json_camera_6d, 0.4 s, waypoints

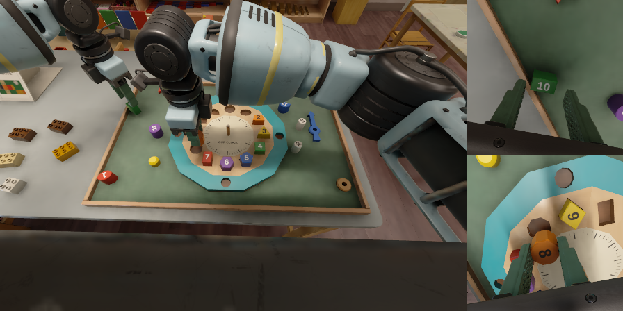R -88 -49 426, 0 49 87, 5 -87 49, 30. L -304 -166 508, 0 51 86, 79 53 -31, 46. Base. Head 1 60. Camera 422, 0 -50 -87
{"right": {"position": [-0.088, -0.049, 0.426], "rotation": [-0.999, -0.043, 0.025, 0.049, -0.869, 0.492], "gripper": 0.030}, "left": {"position": [-0.304, -0.166, 0.508], "rotation": [0.617, -0.679, 0.399, 0.787, 0.532, -0.312], "gripper": 0.046}, "base": [0.000, 0.000, 0.000], "head": [0.024, 1.047]}

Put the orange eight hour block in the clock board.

{"right": {"position": [-0.098, -0.037, 0.435], "rotation": [-1.000, -0.025, 0.010, 0.026, -0.869, 0.494], "gripper": 0.024}, "left": {"position": [-0.306, -0.166, 0.511], "rotation": [0.616, -0.679, 0.400, 0.788, 0.534, -0.308], "gripper": 0.045}, "base": [0.000, 0.000, 0.000], "head": [0.024, 1.047]}
